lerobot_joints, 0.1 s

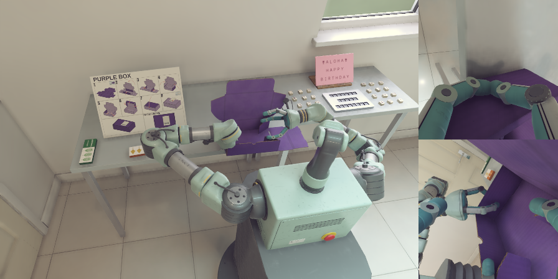R joints 52 43 -45 109 -75 57 -64, 477 -36 910, 5 98 -17, 1 -17 -99, 110, tips 0 -63 147, 54 31 147, -55 32 147. L joints 95 45 -91 138 -152 106 93, 462 162 835, 54 -6 -84, 72 56 42, 4, tips 0 9 143, 6 0 142, -12 -9 142. Torso joints 186. Base. Camera -358 354 1724, 69 -10 -72, -16 -99 -2
{"right_j1.pos": 51.7, "right_j2.pos": 43.1, "right_j3.pos": -44.8, "right_j4.pos": 108.7, "right_j5.pos": -75.2, "right_j6.pos": 56.8, "right_j7.pos": -63.7, "right_grip.pos": 77, "right_thumb_x.pos": 0.0, "right_thumb_y.pos": -62.8, "right_thumb_z.pos": 147.0, "right_index_x.pos": 54.2, "right_index_y.pos": 31.2, "right_index_z.pos": 146.6, "right_middle_x.pos": -54.8, "right_middle_y.pos": 31.8, "right_middle_z.pos": 146.9, "left_j1.pos": 95.2, "left_j2.pos": 45.2, "left_j3.pos": -90.5, "left_j4.pos": 138.4, "left_j5.pos": -151.8, "left_j6.pos": 106.3, "left_j7.pos": 93.3, "left_grip.pos": 3, "left_thumb_x.pos": 0.0, "left_thumb_y.pos": 8.7, "left_thumb_z.pos": 143.2, "left_index_x.pos": 5.9, "left_index_y.pos": 0.4, "left_index_z.pos": 141.8, "left_middle_x.pos": -12.3, "left_middle_y.pos": -8.8, "left_middle_z.pos": 142.4, "t1.pos": 185.6, "forward.pos": 0.0, "left.pos": 0.0, "turn_left.pos": 0.0}

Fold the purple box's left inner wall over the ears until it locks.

{"right_j1.pos": 50.8, "right_j2.pos": 42.7, "right_j3.pos": -44.8, "right_j4.pos": 108.1, "right_j5.pos": -74.7, "right_j6.pos": 57.0, "right_j7.pos": -64.4, "right_grip.pos": 81, "right_thumb_x.pos": 0.0, "right_thumb_y.pos": -61.9, "right_thumb_z.pos": 146.5, "right_index_x.pos": 53.6, "right_index_y.pos": 39.4, "right_index_z.pos": 145.3, "right_middle_x.pos": -53.8, "right_middle_y.pos": 36.0, "right_middle_z.pos": 146.0, "left_j1.pos": 95.2, "left_j2.pos": 45.0, "left_j3.pos": -90.3, "left_j4.pos": 138.3, "left_j5.pos": -151.7, "left_j6.pos": 106.2, "left_j7.pos": 93.3, "left_grip.pos": 6, "left_thumb_x.pos": 0.0, "left_thumb_y.pos": -9.5, "left_thumb_z.pos": 132.2, "left_index_x.pos": -17.6, "left_index_y.pos": 10.0, "left_index_z.pos": 124.2, "left_middle_x.pos": 5.5, "left_middle_y.pos": 3.9, "left_middle_z.pos": 129.3, "t1.pos": 185.4, "forward.pos": 0.0, "left.pos": -0.1, "turn_left.pos": 0.0}
